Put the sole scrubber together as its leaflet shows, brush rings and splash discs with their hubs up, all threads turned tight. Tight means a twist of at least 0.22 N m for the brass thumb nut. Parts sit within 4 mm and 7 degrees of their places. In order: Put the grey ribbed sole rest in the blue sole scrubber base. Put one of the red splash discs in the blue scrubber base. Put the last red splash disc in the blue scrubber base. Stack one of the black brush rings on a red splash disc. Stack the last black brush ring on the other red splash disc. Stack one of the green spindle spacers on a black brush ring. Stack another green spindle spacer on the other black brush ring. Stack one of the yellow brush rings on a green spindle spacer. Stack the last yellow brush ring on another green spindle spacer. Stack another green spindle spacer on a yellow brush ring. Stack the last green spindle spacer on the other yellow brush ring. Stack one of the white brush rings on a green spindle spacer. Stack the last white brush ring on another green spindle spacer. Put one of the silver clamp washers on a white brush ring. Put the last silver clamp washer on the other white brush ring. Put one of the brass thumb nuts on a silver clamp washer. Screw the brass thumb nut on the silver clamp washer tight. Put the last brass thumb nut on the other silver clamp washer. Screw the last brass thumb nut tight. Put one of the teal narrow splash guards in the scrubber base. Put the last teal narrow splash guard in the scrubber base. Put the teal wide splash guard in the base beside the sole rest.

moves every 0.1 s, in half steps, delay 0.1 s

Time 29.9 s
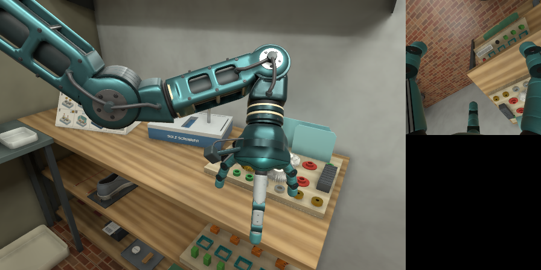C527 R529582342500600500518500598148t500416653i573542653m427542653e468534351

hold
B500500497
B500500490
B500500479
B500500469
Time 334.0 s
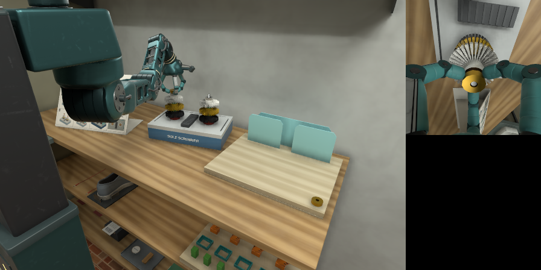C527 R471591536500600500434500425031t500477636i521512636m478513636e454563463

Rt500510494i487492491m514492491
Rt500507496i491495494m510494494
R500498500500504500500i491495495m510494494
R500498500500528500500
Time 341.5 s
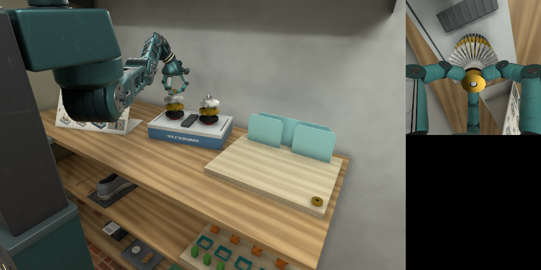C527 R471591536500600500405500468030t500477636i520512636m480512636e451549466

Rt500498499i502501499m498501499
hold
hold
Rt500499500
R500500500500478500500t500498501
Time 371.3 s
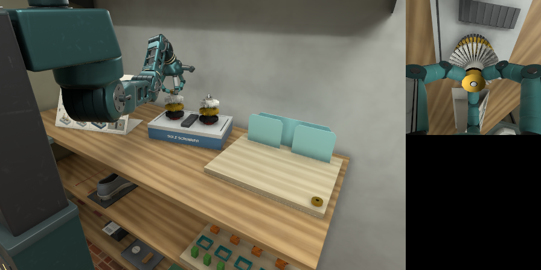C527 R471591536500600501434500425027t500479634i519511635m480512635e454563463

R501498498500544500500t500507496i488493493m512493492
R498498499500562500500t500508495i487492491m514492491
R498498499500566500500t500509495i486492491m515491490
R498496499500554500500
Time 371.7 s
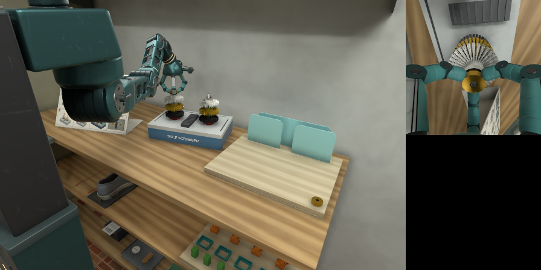C527 R471591536500600500413500451027t500480634i519511635m480512635e452554465

R498496499500528500500
hold
Ri486492490
hold
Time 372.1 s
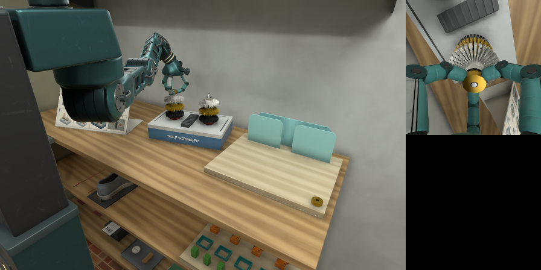C527 R471591536500600500406500467027t500480634i519511635m480512635e451549466

Rt500504497i492495495m509495495
Rt500501500i499499500m501499500
Rt500499500i501500500m499500500
R498498499t500498500m499501500
Rt500498499i501500499m499501499
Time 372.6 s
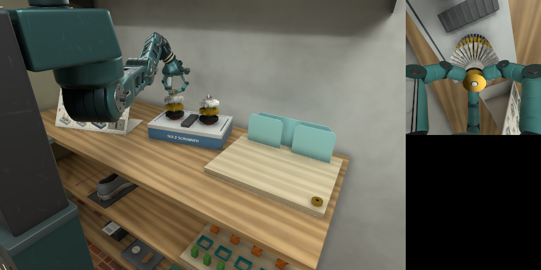C527 R471591536500600500405500467031t500478635i521512636m478512636e451549466

Rt500498499i501501499m498501499
Rt500498499i502501499
Rt500498500
Rt500499500m501500500
Rt500498501i501500501m500500501
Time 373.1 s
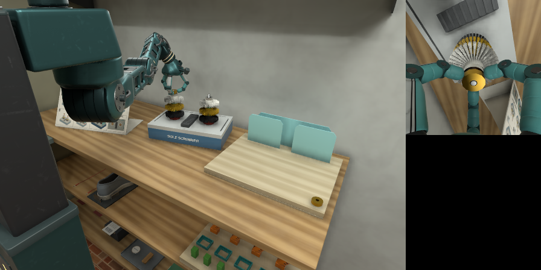C527 R471591536500600500405500468036t500474635i523513635m477513635e451549466

Rt500498501
Rt500498501m499501501
Rt500498501i501500501
Rt500499501
hold
Rm500500501
hold
R500500500500488500500
R500500500500460500500
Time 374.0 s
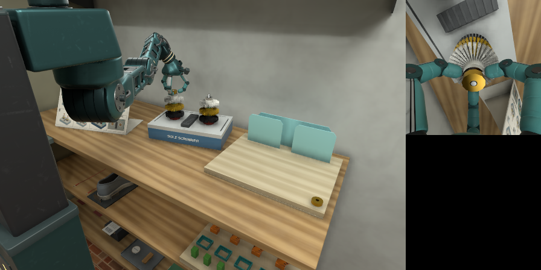C527 R471591536500600500407500464038t500472636i524514636m476514637e451550466

R500500500500436500500
R500500500500424500500t500505500i496498500m504498500
R503500499500408500500m504497500
R503500499500412500500i496498500
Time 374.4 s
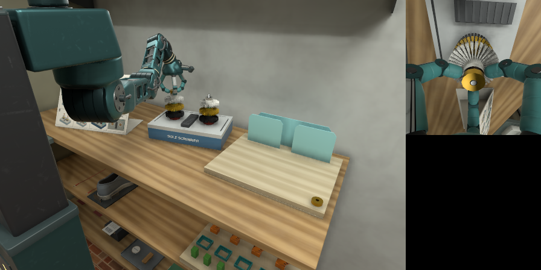C527 R471591536500600500441500419033t500476636i522512636m479512637e455564463

R502500501502450501500t500501499i497498498m503498498
Rt500504497i493496495m508495494
Rt500506496i491495494m510494493
Ri491495494m510494493
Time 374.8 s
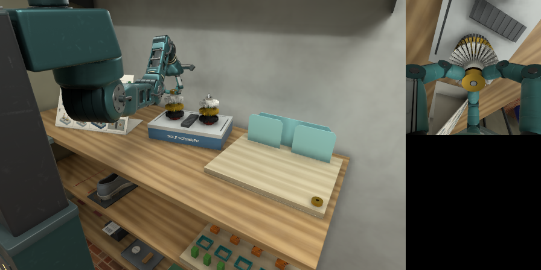C527 R471591536500600501461500408028t500478635i520511635m480511635e457566462

Rt500506497i490494494m511494493
R501498498500512500500
R501498498500540500500
R501498498498564499500
R500498500500572500500t500507496i489494493m513493492
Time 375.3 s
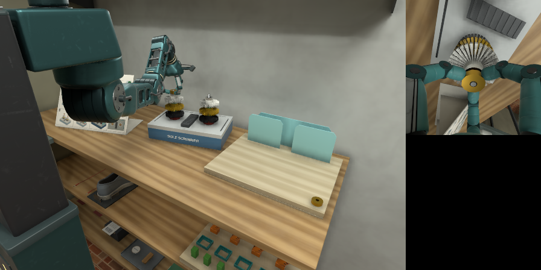C527 R471591536500600500443500418028t500478635i519511635m480511635e454564463

R500498500500572500500t500508495i487493492m514492491
R501498498500572500500t500510494i486492491m515492490
R502498501500564500500t500508496i490495494m511494493
R504498501500538500500t500503499i498499499m504498498
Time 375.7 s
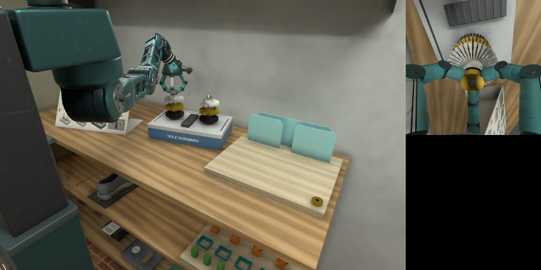C527 R471591535500600500409500458027t500478635i518511634m481511635e451551465

R500498500t500498500i501500500m501500500
Rt500497501m500500499
Rt500497500i501501499m499500499
Rt500497500i501501499m499501499
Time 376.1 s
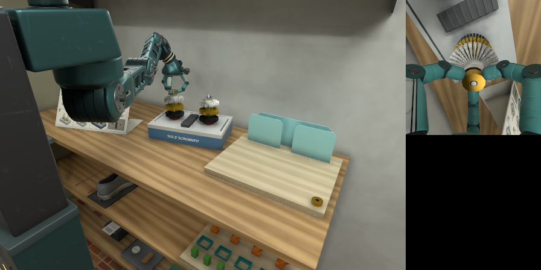C527 R471591536500600500405500468031t500476635i521512635m479512636e451549466

hold
hold
R500500500500494500500
R500500500500468500500
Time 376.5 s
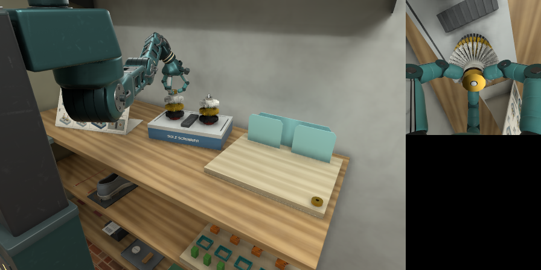C527 R471591536500600500405500468034t500474635i522513635m478513635e451550466

R500502500500444500500t500504501i499499502m501499501
R501502498500434500500i498499502m502499501
R503500499500438500500t500500501i500500502m500500501
R502500501500462500500t500503498i497498498m504498498
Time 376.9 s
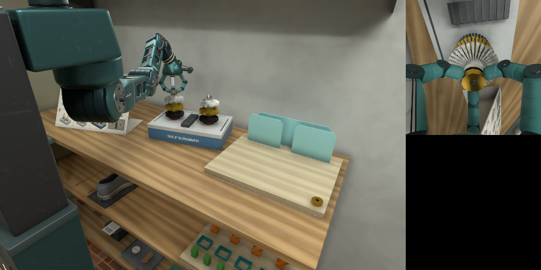C527 R471591536500600500426500433031t500477636i521512636m479512636e454562464

R500500500t500506496i492495494m509495494
Rt500508496i491495494m510494494
hold
Rt500507497i491495495m510494495
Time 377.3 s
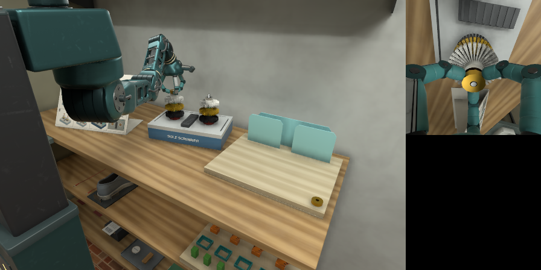C527 R471591536500600500434500425028t500478635i520511635m480511635e454563464

R501498498500506500500i490494494m510494494
R501498498500532500500t500507496
R501498498500558500500
R500498500500566500500t500508495i490494493m512493492
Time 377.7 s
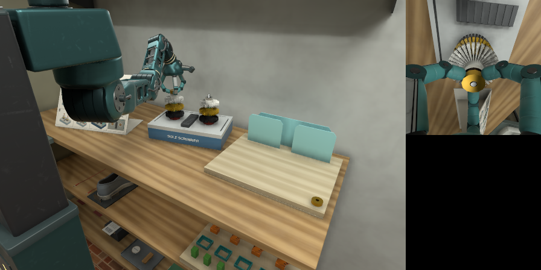C527 R471591536500600500423500437027t500478635i519511635m480511635e452559464

R501498503500562500500t500511493i488493492m514492490
R500498500500540500500i487493491m515491489
R498498499i486492491
Rt500508495m516491489
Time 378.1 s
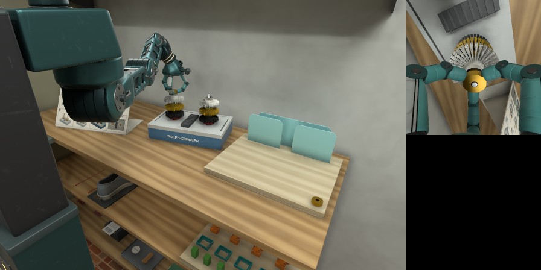C527 R471591536499600500405500467027t500480634i519511635m480511635e451549466

hold
Rt500506496i489494493m512493492
Rt500502499i496498498m505497498
Rt500499500i500500501m500500501
Rt500499500i501500500m499500500
Rt500498499i501500499m499501499
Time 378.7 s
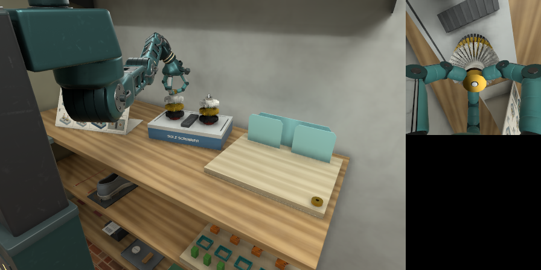C527 R471591536500600500405500467029t500479635i521512636m479512636e451549466

Rt500498499i501501499m498501499
Rt500497499i502501499m498501499
Rm498501500
Rt500499500m499500500
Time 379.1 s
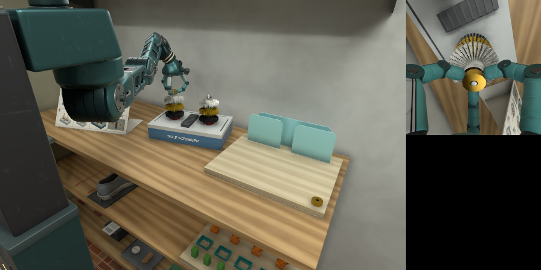C527 R471591536500600500405500468035t500475634i523513635m477513635e451549466

Rt500498501i500500501m500500501
Rt500498502i501500501m499500501
Rt500498502i501500502
hold
Rt500499501
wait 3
R500500500500496500500
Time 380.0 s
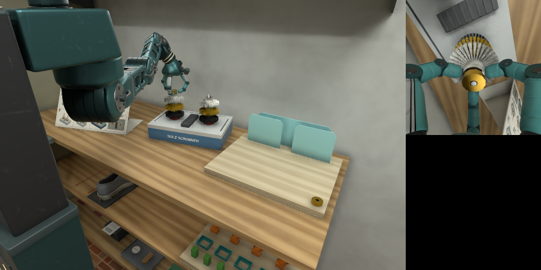C527 R471591536500600500405500468038t500472637i524514637m476514636e451549466

R500500500500470500500
R500500500500442500500
R503500499500430500500t500503500i498499500m501499501
R503500499500416500500t500505500i496497500m504498501
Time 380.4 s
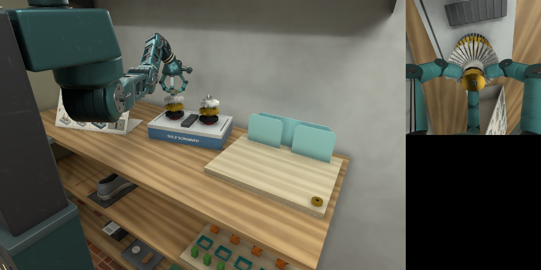C527 R471591536500600500423500437038t500473637i524514637m476514636e453560464

R501500498500404500500
R500500500502434501500t500501499i498499499m502499499
R502500501502474501500t500503497i494497496m506497496
R502500501500496500500t500506496i491495494m510494493
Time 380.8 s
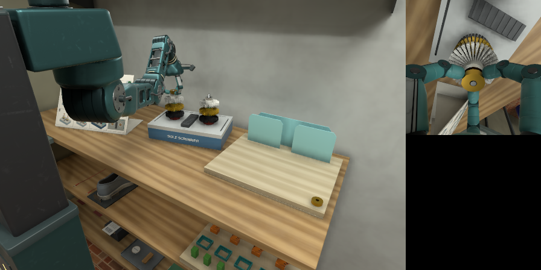C527 R471591536500600501461500408031t500477636i520512636m479512636e457566462

hold
Rt500506497i490494494m510494493
R503496499500504500500t500506497
R501496498500528500500m511494493
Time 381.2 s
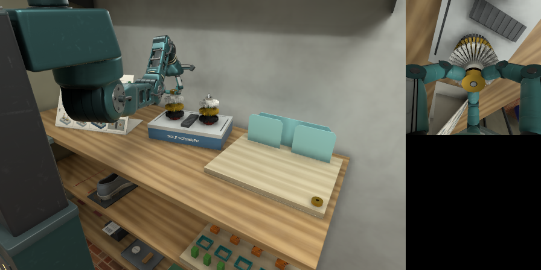C527 R471591536500600500459500409028t500478635i519511635m480512635e457566462

R500498500500556500500t500507496i489494493m512493492
R500498500500570500500t500508495i488493492m513492491
R498498499500574500500t500509495i486492490m515491490
R501498498500574500500t500510494i485491489
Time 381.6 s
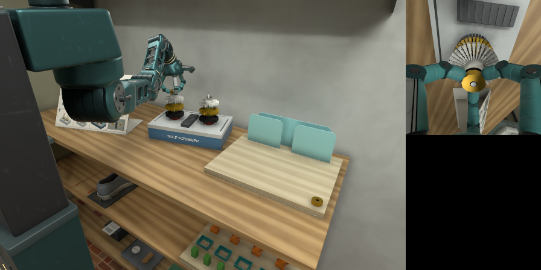C527 R471591536500600500422500438027t500478635i518511635m480511635e453560464

R500498500500568500500t500509495i487493491m514492491
R501498503500548500500t500504497i495497497m507496496
R500498500498522499500t500499500i500500501m501500500
Rt500497500i500500501m499500500
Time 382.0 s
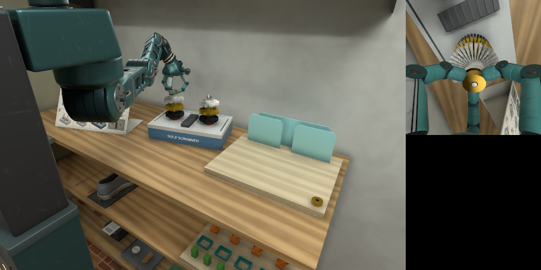C527 R471591536500600500405500468028t500479634i519511635m479512636e451548466

Ri501500500
R498500499500500500500t500497500i501501499m499501499
Ri501501499
R500502500
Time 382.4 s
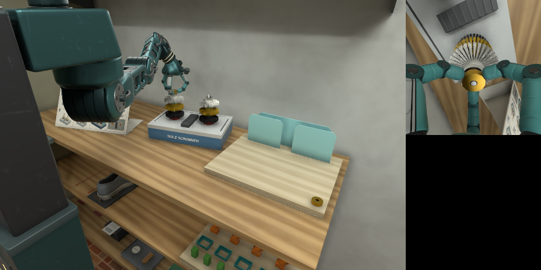C527 R471591536500600500405500468033t500475635i521512635m478513635e451549466

hold
R500500500500480500500
R500500500500452500500t500501501i501500501m500500501
R500502500500434500500t500503501i498499501m503498501
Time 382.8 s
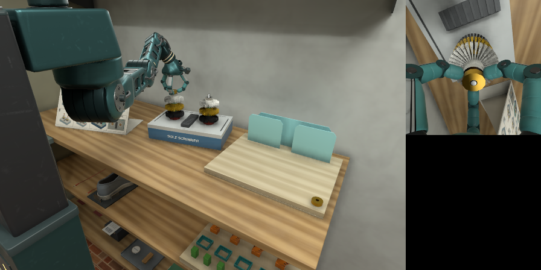C527 R471591536500600500412500452034t500475635i522513635m478513635e452555465

R503500499500432500500t500503501
R503500499500452500500t500502500i497498499m502499499
Rt500505498i493496496m506496496
Rt500507495i490494493m511494492
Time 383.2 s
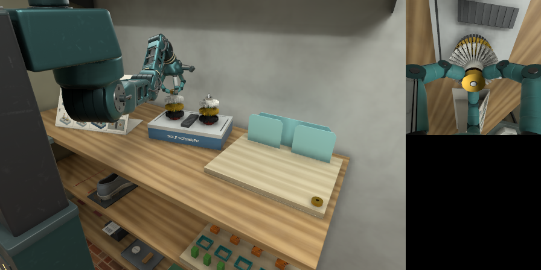C527 R471591536500600500434500425030t500477636i520511636m479512636e454563464

R500498500502500501500t500506496i492496495m508495494
R500498500t500507496i491495495m509494494
hold
R500498500500520500500t500507496i490495494m510494494
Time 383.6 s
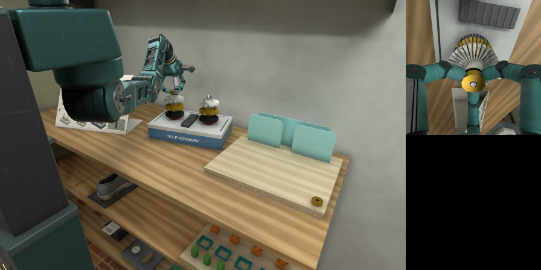C527 R471591536500600500434500425028t500478635i519511635m480512635e454563463

R500498500500550500500t500509495i489494493m512493492
R500498500500564500500t500507496i491495494m510494494
R499498502500566500500t500509495i490494493m512493492
R502498501500550500500t500510494i488493492m514492491
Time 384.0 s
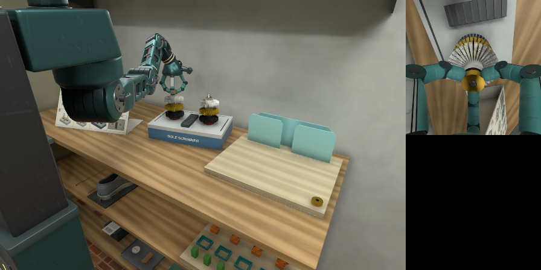C527 R471591536500600500409500459027t500479634i519511634m480512635e451553465

R498498499500524500500i486492491m515491490
hold
hold
Rt500506496i490494494m511493493
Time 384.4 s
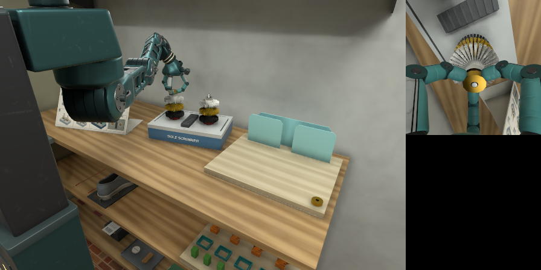C527 R471591536500600500405500468027t500480634i519511635m480512635e451549466

Rt500502499i497498498m504498498
Rt500499500i500500501m500500501
Rt500499500i501500500m499501500
Rt500498500i501501500m499501500
Rt500498499i501501499m498501499
Rt500497499i502501499m498501499
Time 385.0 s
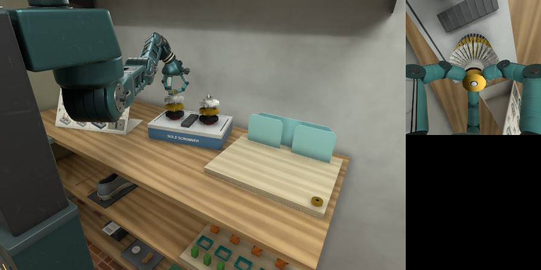C527 R471591536500600500405500468032t500477635i522512635m478513635e451549466

Rm499501500
hold
Rt500499501
Rt500498502i500500501m500500501
Rt500498502i501500502m499500501
hold
Rt500499501
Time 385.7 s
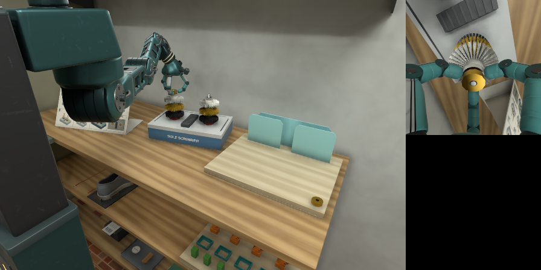C527 R471591536500600500405500468038t500473636i524514637m476514636e451549466

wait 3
R500500500500492500500
R500500500500466500500
R500500500500442500500
R503500499500430500500t500503500i498499500m502499500
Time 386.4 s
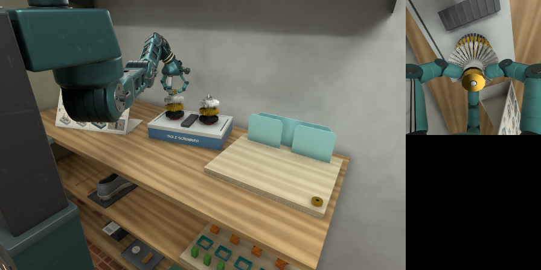C527 R471591536500600500412500452038t500473637i524514637m476514636e452557465

R503500499500412500500t500505500i496497500m504498500
R503500499500406500500
R502500501500438500500t500501499i498499499m502499499
R500500500500478500500t500504497i494496496m506496496
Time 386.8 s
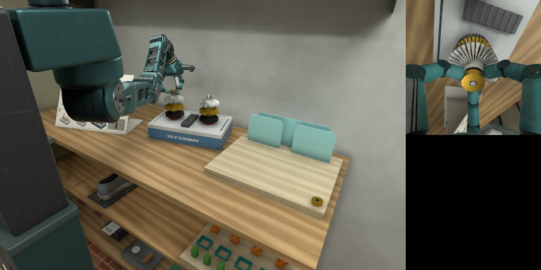C527 R471591536500600500456500410031t500477637i520512637m478512637e456566463

Rt500507496i490494493m511494493
Rt500506496i491495494m510494494
Rt500506497i490494494m510494494
R503498499500506500500
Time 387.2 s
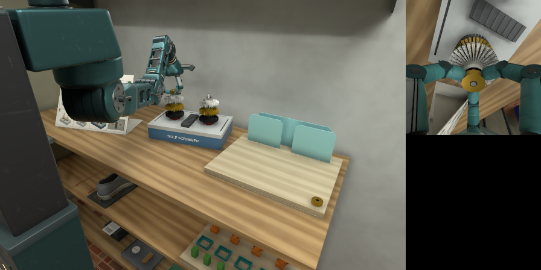C527 R471591536500600500460500408028t500478635i519511635m480512635e457566462

R501498498500530500500t500506497i490494494
R501498498500558500500m511494494
R500498500500572500500t500507495i489494492m512493492
R498498499500574500500t500509495i487493492m514492491
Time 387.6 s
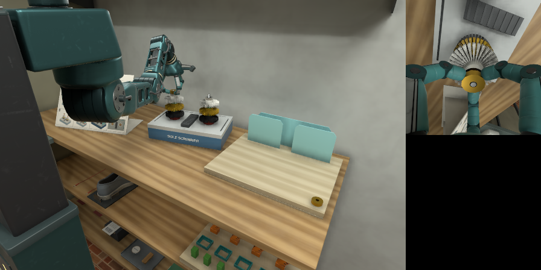C527 R471591536500600500436500424028t500478635i519511635m480512635e454562464

R500498500500572500500t500511494i485492490m515491490
R499498502500568500500t500509495i488493493m513492492
R501498503501546498500t500504498i495497498m506497497
R500498500t500498500i499500500m501500500
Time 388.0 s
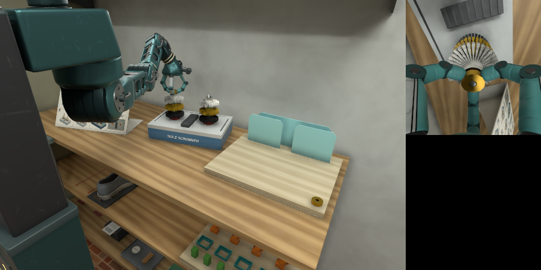C527 R471591536500600500407500464027t500480635i519511635m480512635e451550466

R498498499500504500500i500500499m499500500
Rt500497500i501501499
Rt500497500i501501499m499501499
Rt500497500
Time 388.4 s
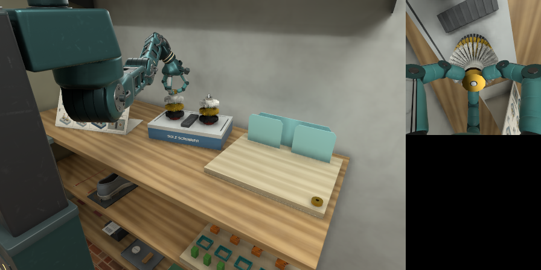C527 R471591536500600500405500468032t500477635i521512635m478512636e451549466

hold
Ri500500499
R500500500500478500500
R500500500500448500500t500502501i500500501m500500501
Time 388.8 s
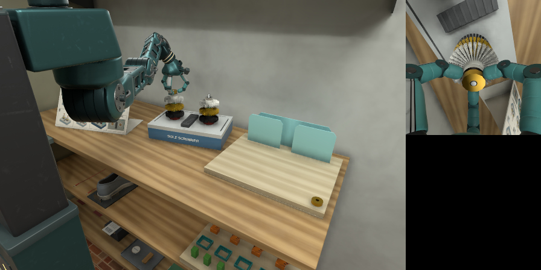C527 R471591536500600500408500462034t500474635i521512635m477513635e451552465

R500502500500434500500t500504501i498499502m503498501
R503502499500434500500
R503500499500454500500t500502499i498499499m503498499
Rt500504497i493496495m507496495
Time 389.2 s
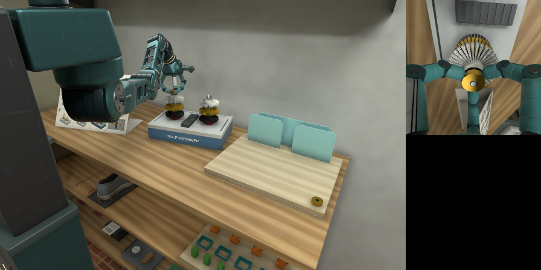C527 R471591536500600500433500426031t500477636i520512636m479512637e454563464

Rt500506496i492495494m509495494
hold
Rt500509495i488493492m513493492
R500498500500502500500t500510495i487493492m513492491
R500498500500522500500
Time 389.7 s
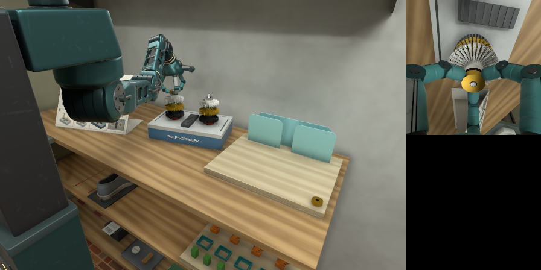C527 R471591536500600500434500425028t500478635i519511635m480511635e454563464

R500498500500550500500i487493492
R500498500500564500500t500510494i487492491m514492490
R499498502500566500500m515491490
R501498503500548500500
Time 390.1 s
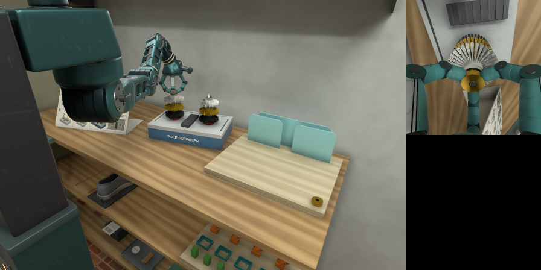C527 R471591535500600500412500453027t500478635i518510634m480511635e451553465

R500498500500522500500
hold
hold
Rt500505497i490494494m510494494
